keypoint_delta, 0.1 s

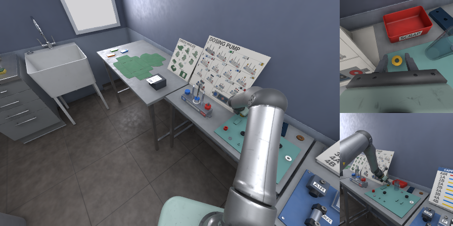R 513 695 642, 63 72 31, 44 0 -90, 48. Base. Camera 730, 0 74 67, 100 0 0

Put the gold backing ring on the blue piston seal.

R500511500 B500500500
